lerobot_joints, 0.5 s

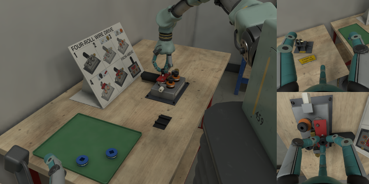R joints -17 109 -39 71 153 -58 32, 247 -732 108, 0 1 -100, 52 -85 -1, 20, tips 0 -18 145, 16 9 145, -15 8 145. L joints 57 58 -49 137 -148 69 -47, 503 145 305, 69 -54 -47, -42 -84 35, 142, tips 0 82 147, 71 -41 147, -71 -41 147. Torso joints 459. Base. Camera 319 345 624, 4 -86 -51, -100 -5 0
{"right_j1.pos": -16.8, "right_j2.pos": 108.5, "right_j3.pos": -39.4, "right_j4.pos": 70.9, "right_j5.pos": 152.7, "right_j6.pos": -57.5, "right_j7.pos": 32.0, "right_grip.pos": 14, "right_thumb_x.pos": 0.0, "right_thumb_y.pos": -18.1, "right_thumb_z.pos": 144.8, "right_index_x.pos": 16.2, "right_index_y.pos": 8.9, "right_index_z.pos": 144.6, "right_middle_x.pos": -15.1, "right_middle_y.pos": 8.5, "right_middle_z.pos": 145.2, "left_j1.pos": 56.5, "left_j2.pos": 58.1, "left_j3.pos": -49.2, "left_j4.pos": 137.2, "left_j5.pos": -148.0, "left_j6.pos": 68.5, "left_j7.pos": -47.5, "left_grip.pos": 100, "left_thumb_x.pos": 0.0, "left_thumb_y.pos": 82.0, "left_thumb_z.pos": 146.6, "left_index_x.pos": 71.1, "left_index_y.pos": -41.0, "left_index_z.pos": 146.5, "left_middle_x.pos": -71.1, "left_middle_y.pos": -41.0, "left_middle_z.pos": 146.5, "t1.pos": 459.2, "forward.pos": 0.0, "left.pos": 0.0, "turn_left.pos": 0.0}

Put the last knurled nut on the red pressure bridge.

{"right_j1.pos": -21.8, "right_j2.pos": 111.3, "right_j3.pos": -40.4, "right_j4.pos": 72.5, "right_j5.pos": 158.7, "right_j6.pos": -52.5, "right_j7.pos": 101.2, "right_grip.pos": 4, "right_thumb_x.pos": 0.0, "right_thumb_y.pos": 4.8, "right_thumb_z.pos": 131.4, "right_index_x.pos": -13.6, "right_index_y.pos": -8.0, "right_index_z.pos": 121.9, "right_middle_x.pos": 12.9, "right_middle_y.pos": -7.5, "right_middle_z.pos": 124.3, "left_j1.pos": 56.5, "left_j2.pos": 58.0, "left_j3.pos": -49.2, "left_j4.pos": 137.1, "left_j5.pos": -148.0, "left_j6.pos": 68.6, "left_j7.pos": -47.5, "left_grip.pos": 100, "left_thumb_x.pos": 0.0, "left_thumb_y.pos": 82.0, "left_thumb_z.pos": 146.6, "left_index_x.pos": 71.1, "left_index_y.pos": -41.0, "left_index_z.pos": 146.5, "left_middle_x.pos": -71.1, "left_middle_y.pos": -41.0, "left_middle_z.pos": 146.5, "t1.pos": 459.1, "forward.pos": -0.1, "left.pos": 0.0, "turn_left.pos": 0.0}
